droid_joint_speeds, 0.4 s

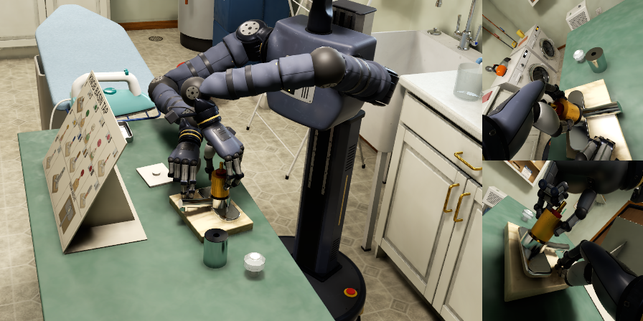R joints 59 27 -70 102 22 -43 45, 604 47 36, 41 32 -85, 67 53 52, 0, tips 16 48 122, 25 53 126, 6 51 126, -10 42 58, -22 42 53. L joints 116 8 -124 74 104 -103 146, 574 130 102, 0 0 -100, 5 -100 0, 38, tips 16 -19 124, 24 -72 125, 6 -73 125, -10 -40 65, -21 -39 59. Torso joints 629. Camera 1540 1027 919, -66 -57 -50, -68 73 6

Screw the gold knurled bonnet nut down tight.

[0.00, 0.00, 0.00, 0.00, 0.00, 0.00, 0.00, 1.00, 0.000, 0.000, 0.000, 0.000, 0.000, 0.000, 0.000, 0.000, 0.000, 0.000, 0.000, 0.000, 0.000, 0.000, 0.000, 0.15, 0.56, 0.14, 0.98, -0.93, 0.76, -1.22, 0.77, 0.000, -0.017, -0.005, 0.000, 0.011, -0.001, -0.001, 0.010, -0.001, 0.000, 0.000, -0.006, 0.001, 0.000, -0.006, -0.001]
